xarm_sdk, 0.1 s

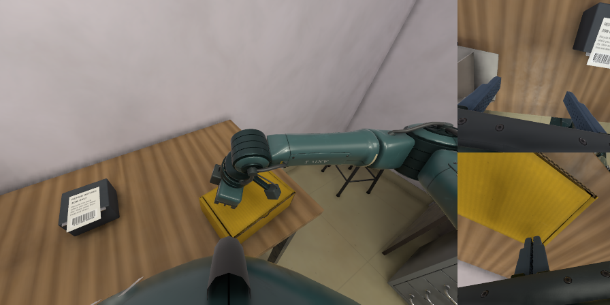R 380 16 120, 21 25 -94, -97 20 -16, 2. L 201 509 205, 0 0 -100, 42 -91 0, 105. Base. Head 0 44. Camera 111 -1 532, 72 0 -69, 0 -100 0
right.set_servo_cartesian([380.1, 16.3, 120.3, -170.2, 16.6, -98.7])
right.set_gripper_position(15)
left.set_servo_cartesian([200.8, 508.6, 204.6, 179.8, -0.2, 24.6])
left.set_gripper_position(809)
base.move(0.0, 0.0, 0.0)
head.move(0.0, 44.0)

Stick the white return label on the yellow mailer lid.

right.set_servo_cartesian([370.4, 52.0, 119.7, -179.2, 12.5, -113.5])
right.set_gripper_position(116)
left.set_servo_cartesian([201.1, 509.5, 203.9, 179.7, -0.1, 24.6])
